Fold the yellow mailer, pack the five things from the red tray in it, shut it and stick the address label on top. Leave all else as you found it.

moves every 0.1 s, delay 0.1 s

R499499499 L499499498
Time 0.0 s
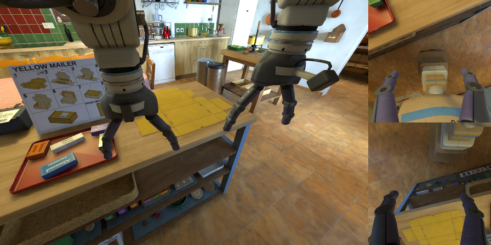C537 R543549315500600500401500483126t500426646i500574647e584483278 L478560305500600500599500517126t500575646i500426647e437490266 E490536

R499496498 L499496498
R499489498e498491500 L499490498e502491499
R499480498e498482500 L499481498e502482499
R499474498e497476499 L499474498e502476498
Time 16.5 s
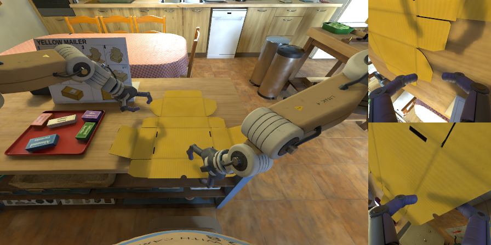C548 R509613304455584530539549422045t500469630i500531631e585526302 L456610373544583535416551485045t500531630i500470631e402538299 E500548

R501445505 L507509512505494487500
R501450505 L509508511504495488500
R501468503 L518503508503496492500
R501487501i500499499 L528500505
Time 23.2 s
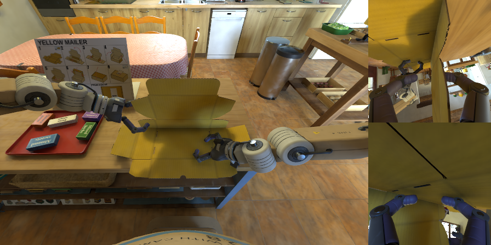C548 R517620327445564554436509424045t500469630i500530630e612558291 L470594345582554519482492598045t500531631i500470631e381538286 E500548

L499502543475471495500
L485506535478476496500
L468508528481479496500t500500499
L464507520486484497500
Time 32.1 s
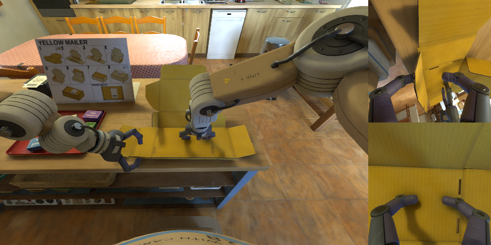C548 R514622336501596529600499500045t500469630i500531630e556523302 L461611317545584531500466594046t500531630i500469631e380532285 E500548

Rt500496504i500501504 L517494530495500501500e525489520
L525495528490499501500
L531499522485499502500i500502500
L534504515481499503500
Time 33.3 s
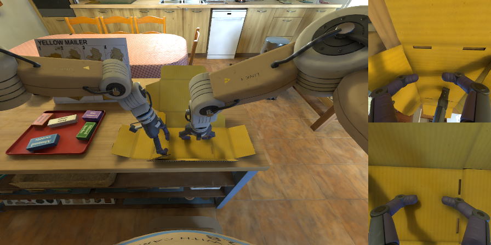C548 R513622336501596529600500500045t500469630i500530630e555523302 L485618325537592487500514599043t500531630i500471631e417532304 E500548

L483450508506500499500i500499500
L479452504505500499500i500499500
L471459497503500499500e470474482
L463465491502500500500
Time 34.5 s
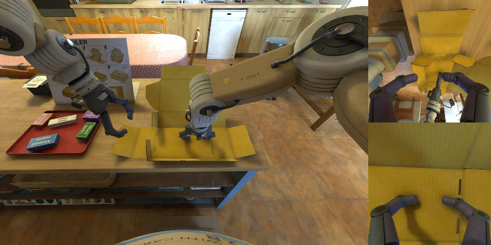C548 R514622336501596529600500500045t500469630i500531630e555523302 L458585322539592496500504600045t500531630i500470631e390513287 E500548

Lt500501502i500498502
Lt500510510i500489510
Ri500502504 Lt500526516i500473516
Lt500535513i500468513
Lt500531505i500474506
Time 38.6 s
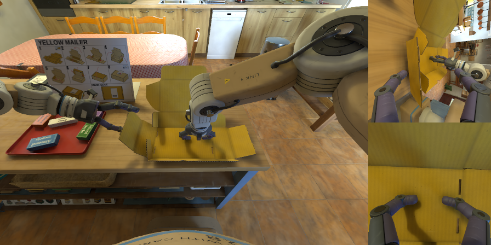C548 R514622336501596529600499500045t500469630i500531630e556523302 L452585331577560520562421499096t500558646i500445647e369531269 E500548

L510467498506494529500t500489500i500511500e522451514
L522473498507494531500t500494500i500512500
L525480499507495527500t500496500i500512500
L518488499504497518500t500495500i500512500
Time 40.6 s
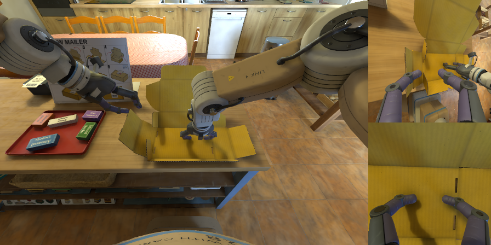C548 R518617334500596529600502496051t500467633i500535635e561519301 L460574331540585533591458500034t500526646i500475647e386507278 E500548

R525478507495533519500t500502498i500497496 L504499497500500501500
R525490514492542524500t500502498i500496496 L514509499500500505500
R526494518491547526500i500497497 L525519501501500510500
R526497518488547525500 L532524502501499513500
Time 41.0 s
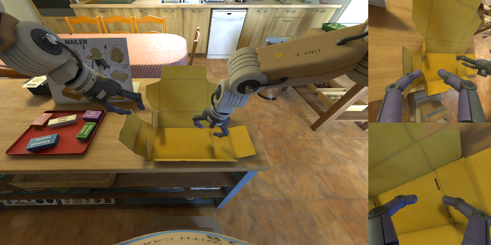C548 R527611340484596524578527443045t500469630i500531631e583521302 L465578331534588534593464499034t500526646i500475647e393505284 E500548

R526497518486546524500 L532525502502499514500
R524497517484546524500 L531525501502500514500
R524497517482545523500 L530524501502500513500
R524497517479544522500 L530525501502500513500e565503514
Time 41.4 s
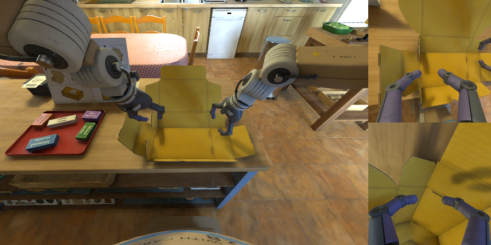C548 R536610347466592519515525404045t500469630i500530631e599530298 L476589332516592535599483499034t500526646i500475647e417503294 E500548

R524496518476544522500 L529526502501500512500
R523496518475543521500 L524528501501500510500
R521499517475540520500 L518530500501500508500
R512510512480530515500 L510534500502500505500
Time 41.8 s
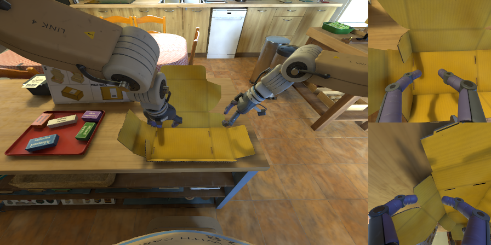C548 R545609355448585514454487412045t500469630i500530631e605538296 L486601333502593536600498499034t500526646i500475647e439508297 E500548

R501519507487519510500 L503535499
R484519500494509505500 L499533499
R473512495 L499529499
R475498488499502504500 L499524499
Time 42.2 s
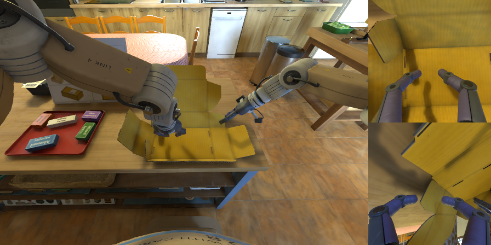C548 R542616356443581513442471424045t500469630i500530631e604544297 L487614334500593537600500499034t500526646i500475647e444516299 E500548

R482488482498503509500 L499519498500500500500
R488480478496503513500 L500510498
R486478477495503515500
R478479480496503512500 Lt500499500i500503500
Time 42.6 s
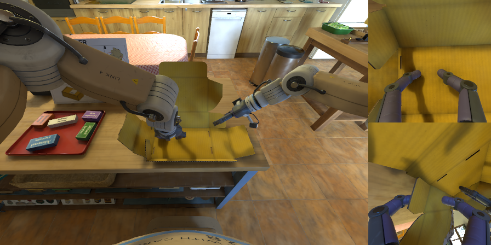C548 R534610349431572512444458429046t500468630i500530631e610549293 L487618335500592538600500500034t500524645i500474646e445520301 E500548

R471482483498502507500 Lt500495499i500510498
R465487487500501503500e494500504 Lt500490497i500518495
R463493492501501501500t500502500 Lt500485496i500524493
R462499497501502501500 L496508497i500517495
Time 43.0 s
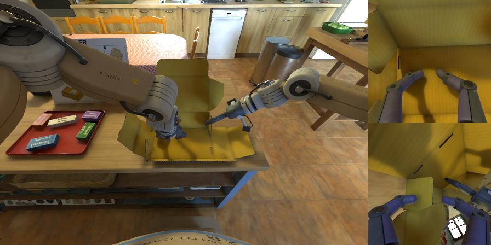C548 R521605344427567513444454431045t500468630i500530631e609550294 L488619334501593538600499500009t500514641i500489642e445521301 E500548

R464506501t500502500 Lt500513505i500486505
R468513507500502500500t500501499 Lt500522508
R473516510 Lt500526509i500480507
R484512508 Lt500525508i500481506
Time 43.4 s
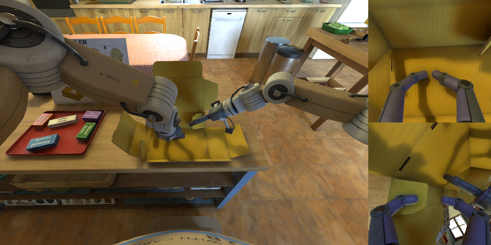C548 R508609346427567515443454432044t500470630i500530631e599554298 L487619334500593538600500500012t500514642i500486643e445521302 E500548

R496500503 Lt500526507i500481505
R509475502t500499500 Lt500527506i500481505
R518453500502499499500 Lt500527505i500481504
R523450490506494496500 Lt500526505i500483504
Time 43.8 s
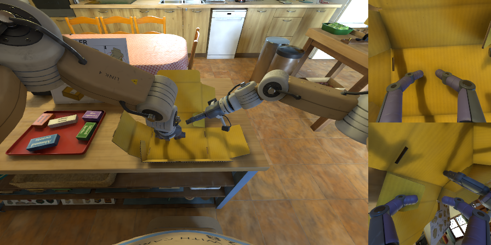C548 R511601348428567516443455432044t500469629i500530631e601549298 L487618335500593538600500500028t500523645i500478645e445520302 E500548

R522460475512489492500t500500501 Lt500524504i500483504
R519478458519484487500 Lt500523503
R513494446525479483500e521480488
R504509440526476480500e507483496 Li500485503
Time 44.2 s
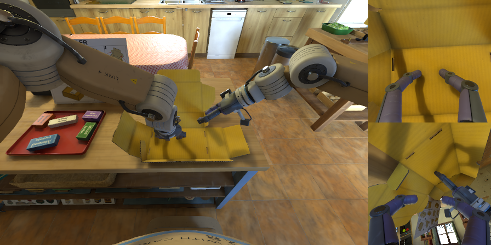C548 R518592336434573519451478416044t500469630i500530631e609542295 L487618335501592538600499500038t500529646i500475646e445520302 E500548

R495519439525475478500e489487507 Lt500516503
R488525438524474477500e468488518 Lt500514503
R486524443522475479500e451486524 Lt500513503
R490517459516482485500 Lt500512502
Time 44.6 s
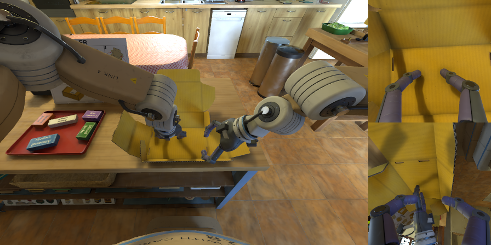C548 R515601308452583528489526404044t500469630i500531631e600534299 L488618335501592538600499500039t500530647i500474646e444520302 E500548

R495508478509490492500 Lt500510502
R498502491503496496500 Lt500509502
Lt500508502
Lt500507502
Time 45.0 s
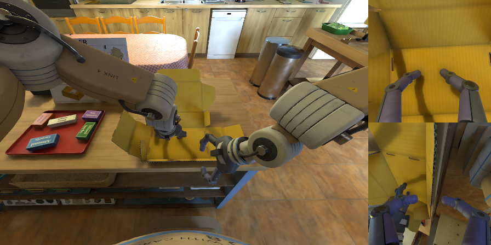C548 R514603303456584531500534406044t500469630i500531631e592532302 L488617335501593538600499500039t500529647i500474646e445520302 E500548

Lt500507502i500487503
Lt500506501
Lt500505501i500488503
R499499500 Lt500504501
R498499500 Li500489503
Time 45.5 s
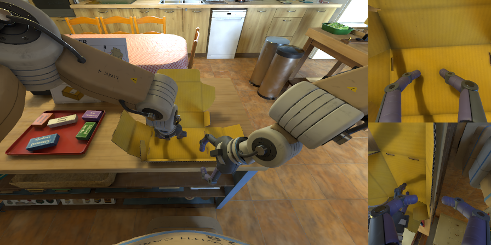C548 R514603303456584530500534406044t500469630i500531631e592532302 L488617335501593538600499500039t500529646i500473646e445520302 E500548

Lt500503501
Lt500502501
Li500490503
Lt500501501
R493505504 Li500491503
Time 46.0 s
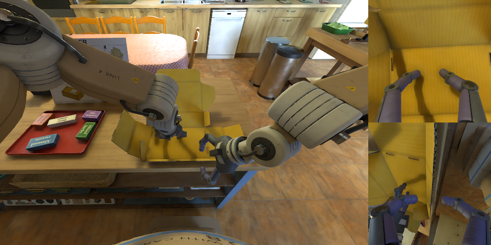C548 R514603303456584530500534406044t500469630i500531631e591532302 L488617335500592538600500500039t500528646i500473646e445520302 E500548

R483516512500499500500 Lt500500501
R484521516
R497517515 Lt500499501i500492503
R516511511
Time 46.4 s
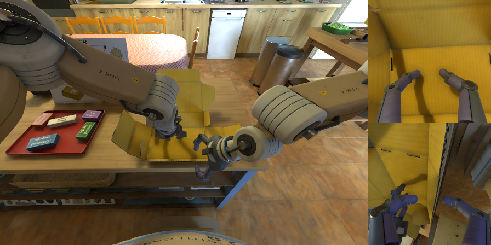C548 R509609308456585530501533406044t500469630i500531631e590540303 L488617335501593538600500500039t500528646i500473647e445520301 E500548

R533506507 Li500493504
R543503505 Lt500498500
R545502504 Li500494503
R540500506500499500500 Lt500497500
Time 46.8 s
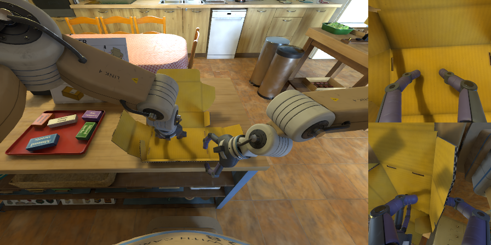C548 R523612311455584530501534406044t500469630i500531631e609544295 L488617335500592538600500500038t500528647i500473647e445520301 E500548

R534497511
R519494518 Lt500497500i500495503
R502491526e500491500 Lt500497500
R487489529497500500500 Li500496502
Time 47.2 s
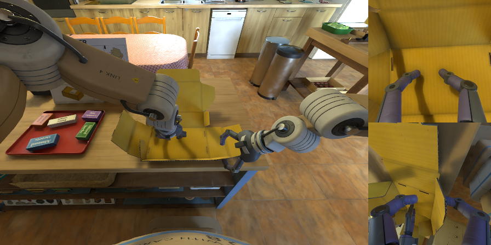C548 R535612315455584530502534406045t500469630i500531631e618544288 L488617335500592538600500500038t500527647i500473647e445520302 E500548

R478490528493501499500 Lt500496499i500496502
R472495522487501498500 Lt500495499i500497502
R467500517483501497500i500498499
R465506510480501496500i500497499 Li500498502
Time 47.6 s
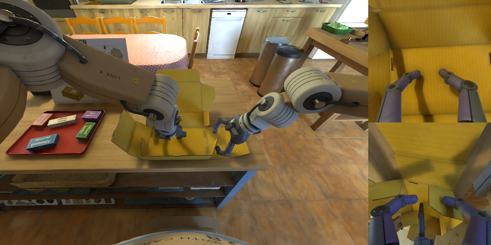C548 R526609327456588518502521402046t500469630i500532631e603539298 L488618335500592538600500500038t500527646i500473647e445520302 E500548

R466512502479501496500 Lt500494499
R470516493481500496500
R475519485485500496500 Li500499502
R483516485491501497500 Lt500494499
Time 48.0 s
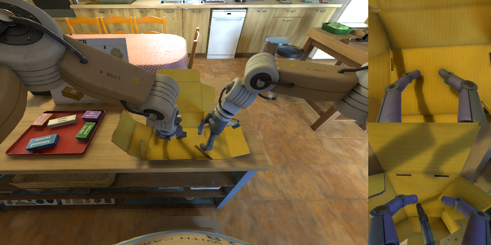C548 R513615326461592492502492400043t500469630i500529630e583541305 L488618334500593538600500500037t500527646i500473647e446520301 E500548

R492508491496501499500 Li500499502
R500489499501500500500i500501501 Lt500494499i500500502
R506465506505500501500 Lt500494499
R513451511507500503500
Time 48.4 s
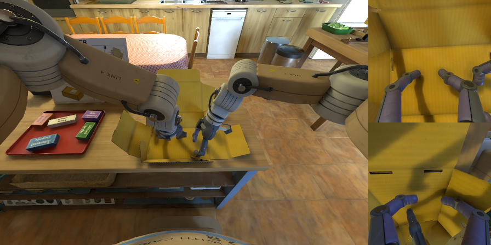C548 R511615324463592488501488401043t500469630i500529630e583539305 L488618334500593538600500500036t500526646i500473647e446520301 E500548

R520450514506501505500i500501500
R528459516505501509500 Li500500502
R537467519504500514500
R545475521503500517500 Lt500496500
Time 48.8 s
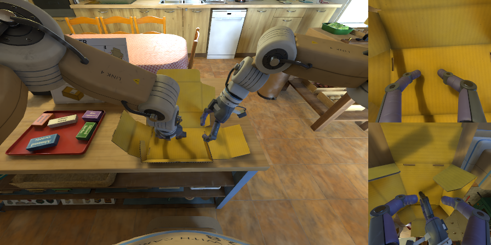C548 R521596330453588496501497400044t500469630i500530631e599533300 L488618335500592538600501500034t500525646i500474647e446520301 E500548

R549478522502500519500
R542483518501500516500 Li500501502
R525490511501500510500 Lt500497500
R510495505501500505500 Lt500498500
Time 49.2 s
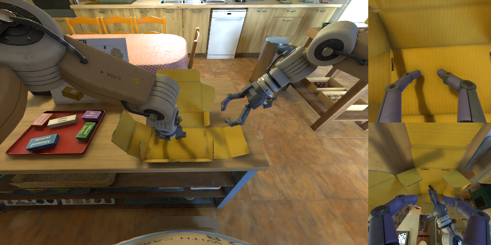C548 R538588339434575499501500400044t500469630i500530631e613535292 L487618335500592538600501500034t500524646i500473647e445520301 E500548

hold
Lt500498500i500502502
Lt500498500
Li500502501
Rt500496502i500503502 Lt500498500
Rt500480508i500520509
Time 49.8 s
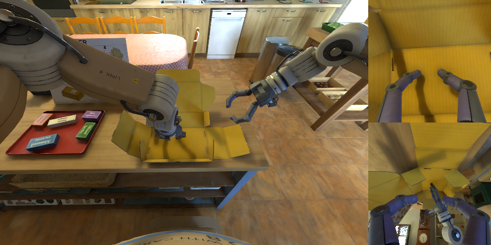C548 R540587339432573499502500400044t500469630i500530631e614535291 L487618335500593538600501500034t500525646i500474647e445520301 E500548

Rt500457507i500546509 Lt500499500
Rt500443497i500561497
Rt500452488i500550488
Rt500473488 Li500502501
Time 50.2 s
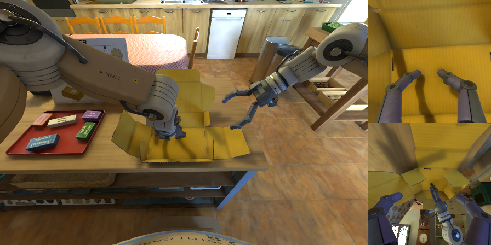C548 R540587339432573499501500400126t500416636i500585638e614535291 L487618335500593538600500500034t500525646i500474647e445520301 E500548

Lt500499500
hold
Rt500499499
R501511500500499498500 Lt500499501i500503502
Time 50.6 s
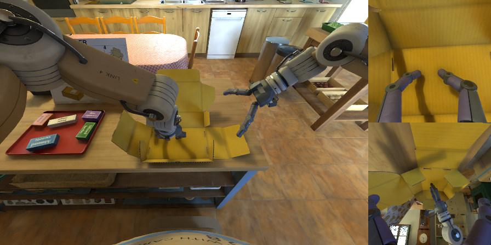C548 R540587339432573499501500400126t500399627i500602629e614535291 L487618335500593538600500500034t500525646i500474646e445520301 E500548

R503533502500496496500
R504551504500493494500e483511512
R505557504500492493500
R501552503501493494500 Li500502501
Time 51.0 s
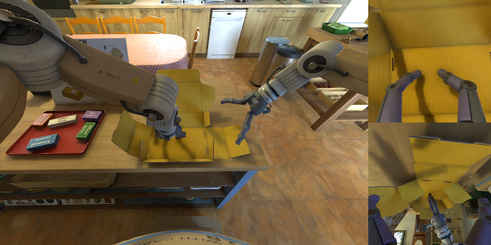C548 R542606341437578493510499401126t500399626i500602629e608540295 L487618335500593538600500500034t500525646i500475647e445520301 E500548

R494543502501494495500 Lt500499500
R483529500501495496500
R471514498501496497500 Lt500500501
R465503496501496499500 Lt500500501
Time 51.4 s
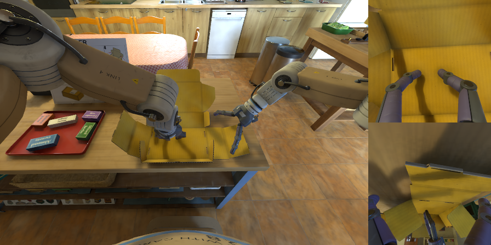C548 R536619341442581489518499402126t500399626i500602629e599545300 L487618335500593538600500500034t500525646i500475647e445520301 E500548

R465500496501496500500
R475497494500497500500
R486491488
R493489482501500501500
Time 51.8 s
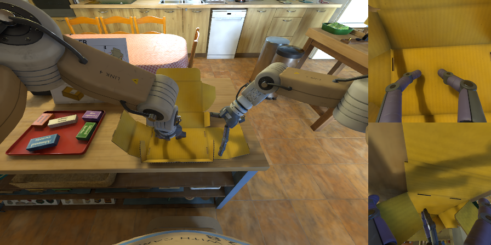C548 R526618338443581487522499402126t500398626i500602629e594545302 L488618334500593538600500500034t500525646i500475647e445520301 E500548

R496492479503499502500
R497498478504498503500 Li500503501
R498503478505498505500
R495506481505502505500 Lt500501501
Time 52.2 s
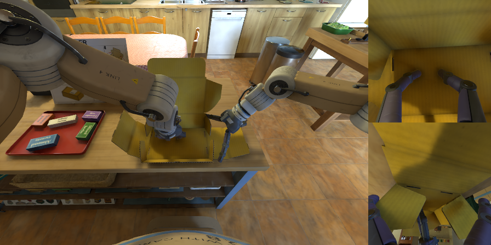C548 R525617330439579492521506402126t500398626i500602629e604548297 L487618335500593538600500500034t500525646i500474647e445520301 E500548

R491504489503507503500 Lt500501500
R487502495501511502500
R486502497501513502500
R488499499498511504500 Lt500501501
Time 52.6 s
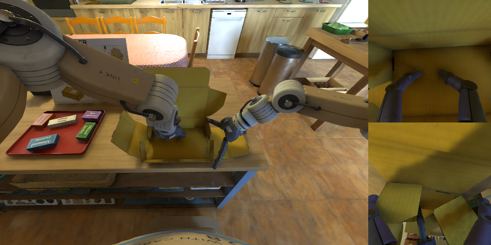C548 R521618328436577504506510401126t500398626i500602629e609553293 L487618335500593538600500500034t500526646i500475646e445520301 E500548

R492495503493504507500
R496491506490500508500
R496488507488500507500
R496486505486500505500i500501499
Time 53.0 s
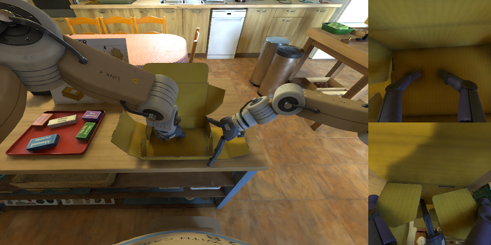C548 R520616330429570498501499400126t500398626i500602629e608555294 L487618335500593538600500500034t500526646i500475646e445520302 E500548

R496484504485500503500
R495486502489501501500
R493491500496504500500
R494495499501504499500
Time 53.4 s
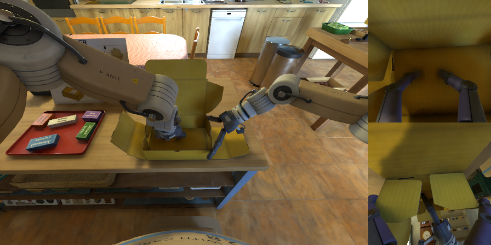C548 R519612331426567490498484401126t500398626i500602629e605553296 L487618335500593538600500500034t500526646i500475646e445520301 E500548

R496497499 Li500502501
Lt500501502
hold
hold
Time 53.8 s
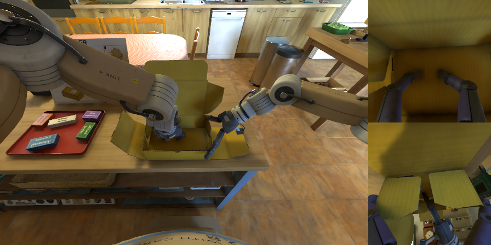C548 R518611331427568492496485401126t500398626i500602629e605553295 L487618335500593538600500500034t500525646i500474647e445520302 E500548

Rt500501501i500499501
Rt500507507i500493506
Rt500517514i500482513 Lt500502501
Rt500524517i500475516
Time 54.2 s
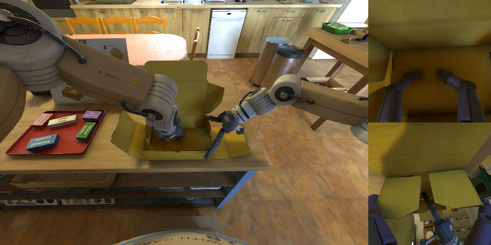C548 R518611331427568493496485401126t500403631i500598632e606553295 L487618335500593538600500499034t500525646i500474647e445520302 E500548

Rt500524515i500476514
Rt500518511 Lt500503501i500504500
Rt500516509i500481510
Rt500518510i500477512
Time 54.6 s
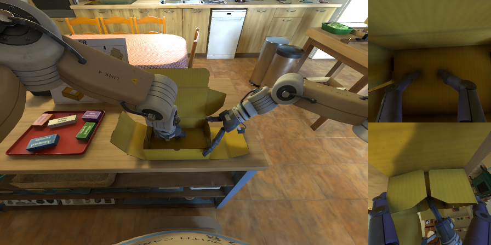C548 R519610332427568494494485401126t500413639i500591637e606553295 L487618335500593538600500500034t500525646i500474646e444520302 E500548

Rt500521510i500473513 Lt500503501
Rt500523511i500470514 L498497497501499496500t500506501i500501501
Rt500525511i500466515 L495474496504499490500t500507501i500500501
Rt500526511i500463516 L501454499510498486500t500501500i500503500
Rt500524509i500458517 L515448502515497487500t500496500i500501500
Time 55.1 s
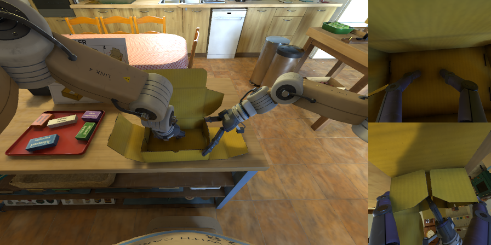C548 R518610331427567492496484401126t500418642i500592637e605552295 L486612334508591542600491501039t500531647i500475647e436514300 E500548

Rt500524509i500454518 L530452507518496489500t500495499e514476488
Ri500449518 L539456511519495490500i500499500
Ri500446518 L541459514519495490500
Ri500442517 L540461515519495490500
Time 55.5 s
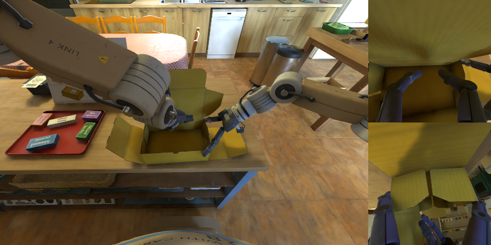C548 R518609331427567491497484401126t500419642i500591637e605552295 L500592338518575563597475502034t500526646i500475647e446506295 E500548

Rt500525509i500441516 L531469520515497492500
Ri500440516 L517480525509498496500
Rt500526510i500440515 L505491531504499498500
Rt500527510i500440514 L500500534502500499500
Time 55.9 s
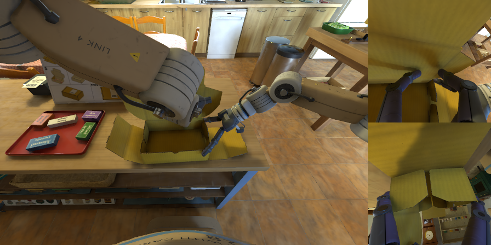C548 R517609331427567491497484401126t500417642i500589639e605552296 L511581348521562576594466502034t500525646i500475647e452507294 E500548

Rt500528510i500439514 L498508534
L498513533
Rt500529511 L497508512i500499500
Rt500530511 L496494477500501499500
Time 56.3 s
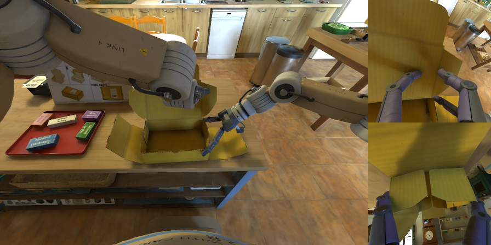C548 R518609331427567491497484401126t500417641i500588639e605552296 L511585361521561576594466502032t500525646i500477646e451512297 E500548

L487484455498502497500e484476493
Rt500531511 L471483457495503495500
L454487466491504493500
Rt500532512 L442489471489506492500
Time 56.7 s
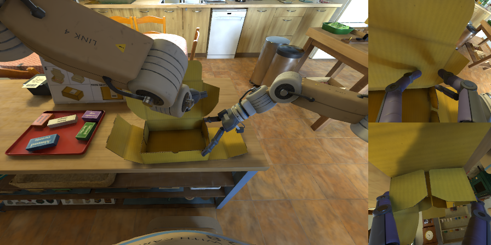C548 R517609331427567491497484401126t500417641i500588639e605552296 L503579346526563573592461500034t500525646i500475646e436503295 E500548

Rt500533512 L439490475488506491500
L438490476487506490500
L437491477487507489500e397521465
Rt500534511 L436493479488508488500e402531452
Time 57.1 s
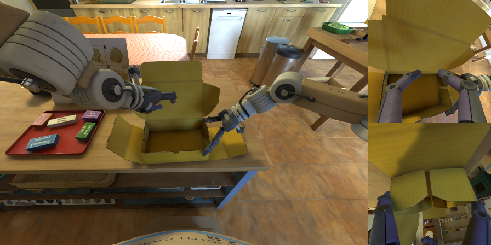C548 R518609331427567491497484401126t500417642i500589638e606552295 L479576336540569560586449500034t500525646i500475646e396506287 E500548

L435495484488509487500
L436499490489509486500
L435502494489510483500
Rt500534511 L435505497490510482500
